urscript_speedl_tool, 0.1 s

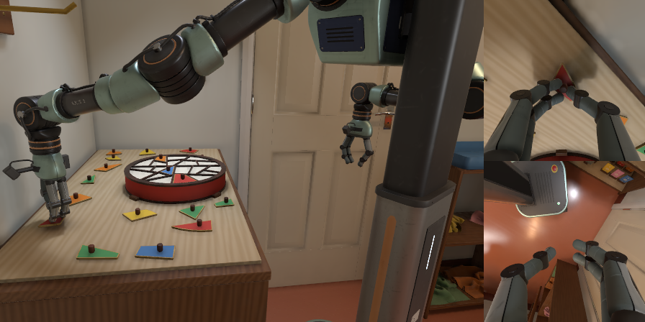R 410 307 1070, 0 100 0, -60 0 80, 25, tips 0 -22 146, 12 21 146, -12 21 146. L -421 342 671, 0 100 0, -76 0 65, 3, tips 0 11 144, 12 -11 147, -12 -8 145. Base. Camera 382, 1 29 96, 100 -3 0

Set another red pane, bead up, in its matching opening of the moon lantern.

speedl(in_tool([0.000, 0.000, 0.000, 0.00, 0.00, 0.00]), a=5) # right
rq_move(204) # right
set_thumb([0.000, 0.000, 0.000]) # right
set_index([0.000, 0.000, 0.000]) # right
set_middle([0.000, 0.000, 0.000]) # right
speedl(in_tool([-0.093, 0.017, -0.159, 0.02, 0.01, 0.95]), a=5) # left
rq_move(255) # left
set_thumb([0.000, 0.000, 0.000]) # left
set_index([0.000, 0.000, 0.000]) # left
set_middle([0.000, 0.000, 0.000]) # left
set_base([0.000, 0.000, 0.00])
